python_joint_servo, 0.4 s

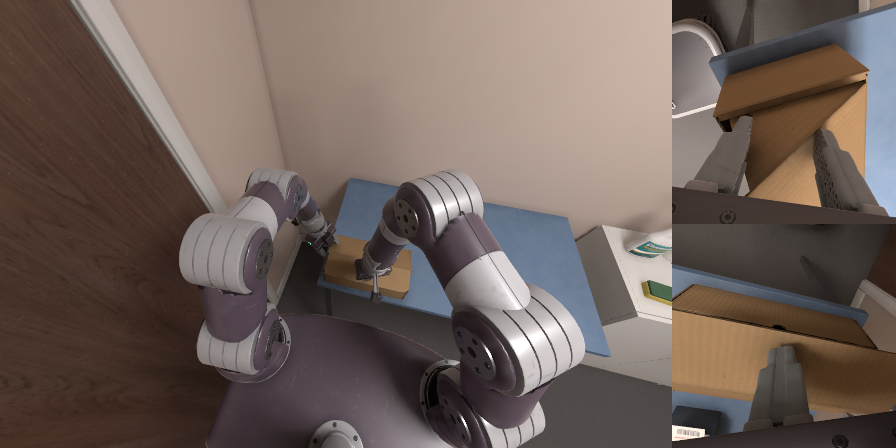R joints -35 24 43 104 85 -3 -74, 345 0 1017, 16 6 -99, -41 91 -1, 0. L joints 3 27 71 59 37 25 -153, 442 152 960, 7 -26 -96, 89 -41 17, 54. Torso joints 900. Base. Camera 12 19 1764, 55 14 -82, 24 -97 0
right.servo_j([-0.614, 0.420, 0.747, 1.810, 1.484, -0.044, -1.296])
right.gripper.move(0.000)
left.servo_j([0.053, 0.469, 1.233, 1.022, 0.651, 0.445, -2.672])
left.gripper.move(0.054)
torso.move(0.900)
base.move(0.000, 0.000, 0.000)

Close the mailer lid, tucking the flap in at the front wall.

right.servo_j([-0.743, 0.487, 0.741, 1.741, 1.712, -0.124, -1.087])
right.gripper.move(0.004)
left.servo_j([0.053, 0.471, 1.232, 1.021, 0.650, 0.444, -2.669])
